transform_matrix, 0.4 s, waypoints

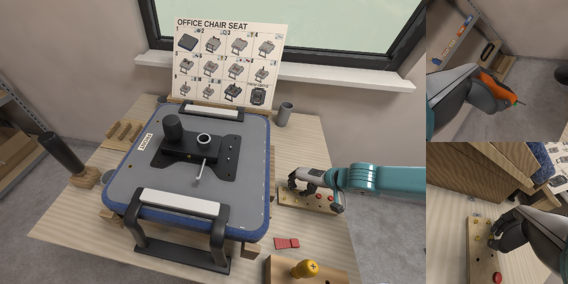R 417 -351 45, 0 0 -100, 87 49 0, 17, tips 15 31 124, 24 63 125, 7 63 125. L 583 599 300, -2 5 -100, -67 -74 -2, 35, tips 22 -21 124, 23 -72 126, 7 -69 125. Base. Camera 152 -11 645, 66 -9 -75, -14 -99 0
right matrix: -0.495 0.869 -0.002 0.417 0.869 0.495 0.002 -0.351 0.003 -0.001 -1.000 0.045; gripper: 0.017; thumb: 0.015 0.031 0.124; index: 0.024 0.063 0.125; middle: 0.007 0.063 0.125
left matrix: 0.740 -0.672 -0.020 0.583 -0.671 -0.740 0.049 0.599 -0.047 -0.023 -0.999 0.300; gripper: 0.035; thumb: 0.022 -0.021 0.124; index: 0.023 -0.072 0.126; middle: 0.007 -0.069 0.125
base: 0.000 0.000 0.000

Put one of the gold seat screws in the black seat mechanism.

right matrix: -0.495 0.869 0.000 0.417 0.869 0.495 0.002 -0.351 0.001 0.001 -1.000 0.036; gripper: 0.018
left matrix: 0.740 -0.672 -0.019 0.582 -0.671 -0.740 0.049 0.598 -0.047 -0.023 -0.999 0.301; gripper: 0.020; thumb: 0.022 -0.063 0.107; index: 0.021 -0.047 0.118; middle: 0.006 -0.051 0.117
